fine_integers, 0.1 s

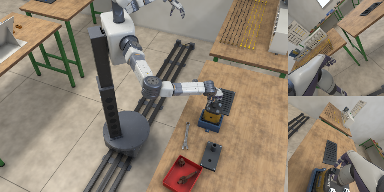R 473 -554 184, 0 0 -100, 89 46 0, 12, tips 15 27 125, 15 66 126, 6 43 73, -10 42 63, -22 41 57. L 645 425 217, 0 0 -100, -76 65 0, 96, tips 15 10 123, 21 -103 125, 4 -104 126, -13 -104 122, -29 -103 103. Base. Camera -216 -1457 1372, 19 66 -73, 95 -30 -3
47292,-55389,18366,16248,26881,-47,1201,1458,2741,12462,1474,6587,12597,635,4297,7327,-961,4160,6285,-2153,4050,5721,64513,42485,21720,-13079,28513,-13,9600,1488,983,12343,2076,-10332,12490,385,-10440,12574,-1257,-10371,12209,-2853,-10261,10330,0,0,0

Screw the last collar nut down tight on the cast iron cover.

47381,-55340,18366,9913,29798,-44,566,1458,3341,12462,1574,5887,12597,614,4287,7357,-961,4060,6585,-2153,3950,5921,64547,42479,21705,-13080,28515,-14,9600,1495,986,12341,2070,-10327,12492,390,-10451,12560,-1252,-10381,12205,-2843,-10274,10330,3,4,3
